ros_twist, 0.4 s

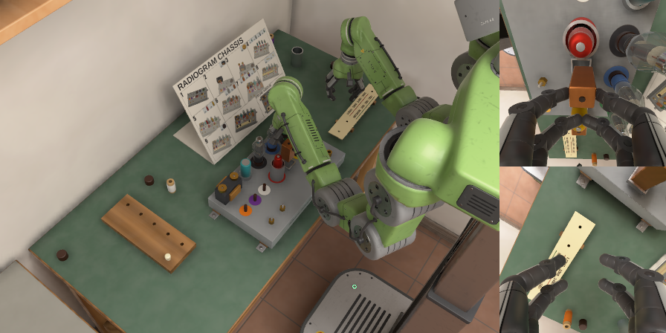R 459 -336 148, 0 0 -100, 83 56 0, 42, tips 18 -29 146, 18 29 147, -18 29 146, -18 -29 147. L 476 -67 158, 0 -24 -97, 100 0 0, 26, tips 18 20 147, 18 -22 146, -18 -7 142, -18 6 142. Base. Camera 5 778 1341, 35 -47 -81, -80 -60 1

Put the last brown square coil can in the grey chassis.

right_twist: {linear: {x: 0.000, y: 0.000, z: 0.000}, angular: {x: 0.00, y: 0.00, z: 0.00}}
right_gripper: {position: 0.042}
right_thumb: {thumb_x: 0.000, thumb_y: 0.000, thumb_z: 0.000}
right_index: {index_x: 0.000, index_y: 0.000, index_z: 0.000}
right_middle: {middle_x: 0.000, middle_y: 0.000, middle_z: 0.000}
right_ring: {ring_x: 0.000, ring_y: 0.000, ring_z: 0.000}
left_twist: {linear: {x: -0.005, y: 0.002, z: -0.026}, angular: {x: 0.02, y: 0.02, z: 0.00}}
left_gripper: {position: 0.012}
left_thumb: {thumb_x: 0.000, thumb_y: 0.000, thumb_z: 0.000}
left_index: {index_x: 0.000, index_y: 0.000, index_z: 0.000}
left_middle: {middle_x: 0.000, middle_y: 0.000, middle_z: 0.000}
left_ring: {ring_x: 0.000, ring_y: 0.000, ring_z: 0.000}
cmd_vel: {linear: {x: 0.000, y: 0.000}, angular: {z: 0.000}}
